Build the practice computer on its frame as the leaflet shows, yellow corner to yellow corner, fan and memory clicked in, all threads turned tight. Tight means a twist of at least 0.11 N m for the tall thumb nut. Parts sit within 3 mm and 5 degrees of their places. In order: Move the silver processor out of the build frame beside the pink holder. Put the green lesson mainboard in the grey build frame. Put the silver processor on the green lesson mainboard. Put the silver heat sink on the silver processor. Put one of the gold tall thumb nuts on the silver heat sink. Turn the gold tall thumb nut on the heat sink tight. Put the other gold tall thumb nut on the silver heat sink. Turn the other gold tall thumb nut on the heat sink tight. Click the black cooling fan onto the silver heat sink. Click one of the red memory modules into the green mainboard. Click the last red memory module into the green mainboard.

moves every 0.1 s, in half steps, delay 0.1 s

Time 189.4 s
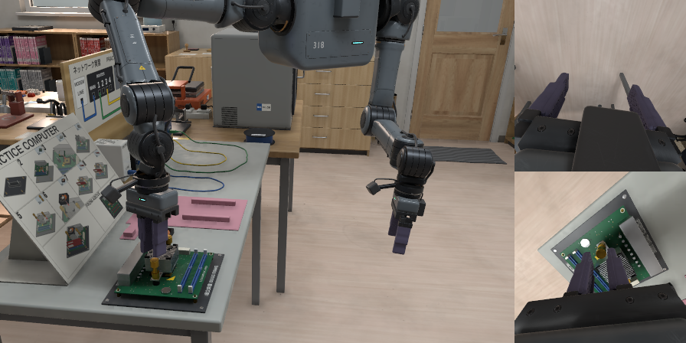C522 R452625445497599484412505548023e428502503 L591651501490599493483491402094e597597596

R500494500472476506540
R500494500472476506540
R500494500472476506540
R501494502472476506540
R503494501472476506537
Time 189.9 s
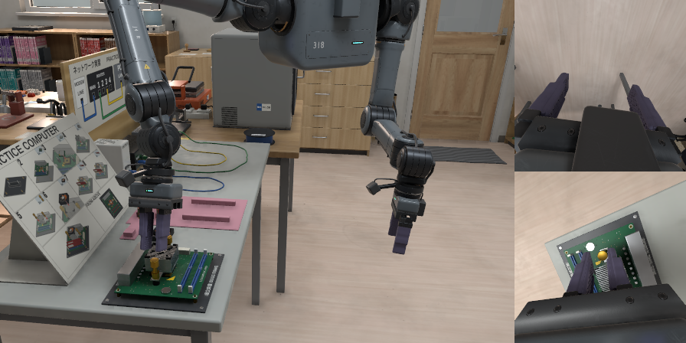C522 R452623445497591458403508525037e428494504 L591651501490599493483491402094e597597596

R502492499472476506500
R503492501472476506500
R503492501472476506500
R505494502472476506500
R505494502476480505500
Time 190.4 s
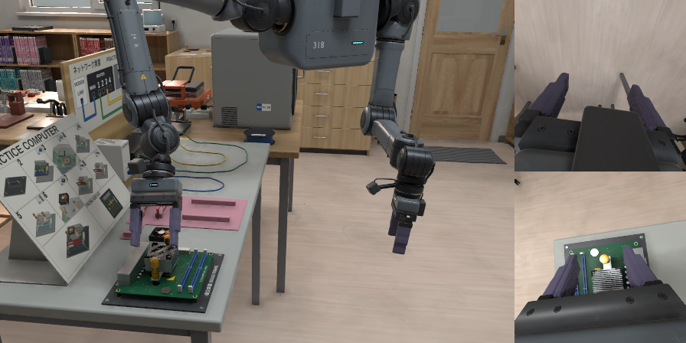C522 R452621445504577437400505500067e428496504 L591651501490599493483491402094e597597596

R503494501480484504500
R502494499484486504500
R501496502488490502500
hold
R500500500
